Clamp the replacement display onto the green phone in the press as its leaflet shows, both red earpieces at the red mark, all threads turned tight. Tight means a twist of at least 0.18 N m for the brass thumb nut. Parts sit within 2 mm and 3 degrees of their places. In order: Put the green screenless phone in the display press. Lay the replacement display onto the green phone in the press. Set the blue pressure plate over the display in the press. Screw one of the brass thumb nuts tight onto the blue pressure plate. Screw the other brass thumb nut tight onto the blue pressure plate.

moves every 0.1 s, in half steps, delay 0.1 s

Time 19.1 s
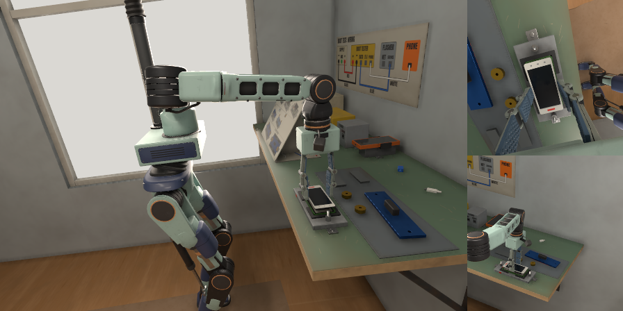C521 R548597410500600500400500495053e462514399

hold
hold
hold
R500500500500502500500
R498502500
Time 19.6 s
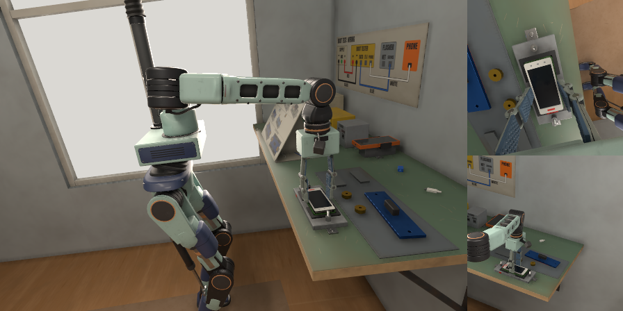C521 R548597410500600500400500496053e462514399

R498504500
R500506500
R500506500
R500504500
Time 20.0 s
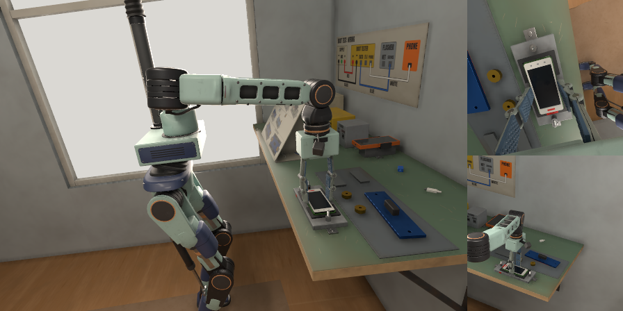C521 R548599410500600500400500496053e462515398

R500502500
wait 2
R500500500500500500510
hold
R500498500
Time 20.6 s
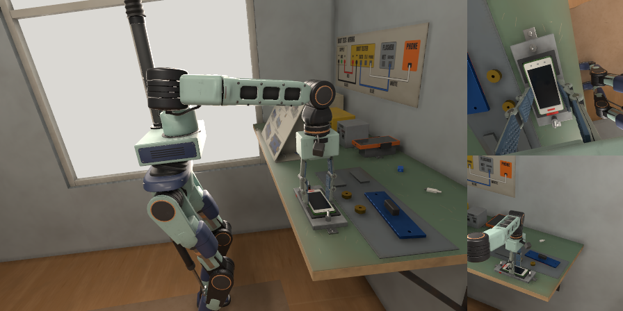C521 R548599410500600500400500496059e462515398

hold
hold
hold
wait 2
R506478499
